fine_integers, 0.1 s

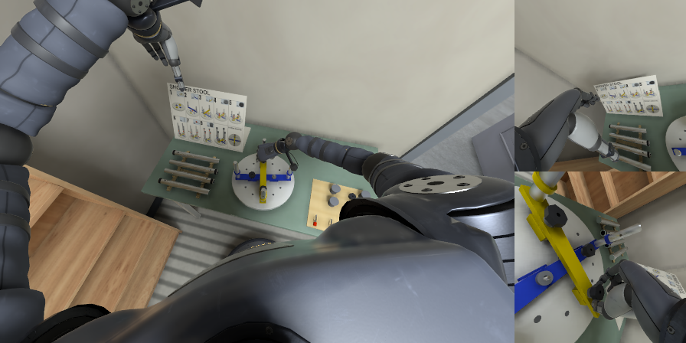R 532 -208 86, 37 -4 -93, 10 100 0, 14, tips 12 27 124, 18 67 126, 7 45 69, -10 40 63, -22 41 56. L 603 24 540, 0 0 -100, -100 0 0, 96, tips 15 12 123, 21 -106 124, 4 -106 125, -13 -107 122, -28 -104 102. Base. Head -20 62. Camera 111 -22 820, 44 -16 -88, -34 -94 0
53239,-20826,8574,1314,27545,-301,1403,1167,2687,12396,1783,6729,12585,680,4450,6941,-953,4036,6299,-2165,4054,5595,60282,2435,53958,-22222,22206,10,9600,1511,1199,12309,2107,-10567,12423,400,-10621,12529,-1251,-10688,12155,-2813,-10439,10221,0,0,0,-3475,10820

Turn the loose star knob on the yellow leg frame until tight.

53252,-20800,8597,1340,27553,-249,0,1767,2587,12396,1483,6729,12485,679,4449,6861,-955,4037,6314,-2130,4055,5520,60295,2428,53943,-22222,22206,9,9600,1510,1198,12309,2107,-10567,12423,400,-10621,12529,-1251,-10688,12155,-2813,-10439,10221,3,-1,2,-3451,10812
